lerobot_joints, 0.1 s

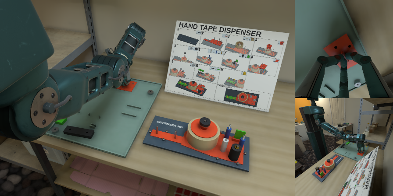R joints -4 60 39 37 -108 72, 646 103 25, 11 0 -99, 49 -87 5, 1, tips 0 -7 151, 11 6 153, -6 3 151. Torso joints 558. Base. Camera -103 -281 614, 73 27 -63, 33 -94 -1
{"j1.pos": -4.1, "j2.pos": 60.0, "j3.pos": 39.0, "j4.pos": 37.2, "j5.pos": -108.2, "j6.pos": 71.7, "grip.pos": 1, "thumb_x.pos": 0.0, "thumb_y.pos": -7.4, "thumb_z.pos": 150.6, "index_x.pos": 11.1, "index_y.pos": 6.4, "index_z.pos": 152.5, "middle_x.pos": -5.6, "middle_y.pos": 3.3, "middle_z.pos": 151.2, "t1.pos": 557.9, "forward.pos": 0.0, "left.pos": 0.0, "turn_left.pos": 0.0}

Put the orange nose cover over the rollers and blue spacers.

{"j1.pos": -4.1, "j2.pos": 59.8, "j3.pos": 39.1, "j4.pos": 37.2, "j5.pos": -108.1, "j6.pos": 71.6, "grip.pos": 2, "thumb_x.pos": 0.0, "thumb_y.pos": 4.8, "thumb_z.pos": 143.3, "index_x.pos": -9.7, "index_y.pos": -5.9, "index_z.pos": 138.4, "middle_x.pos": 12.3, "middle_y.pos": -7.1, "middle_z.pos": 137.5, "t1.pos": 568.4, "forward.pos": -0.1, "left.pos": 0.0, "turn_left.pos": 0.0}
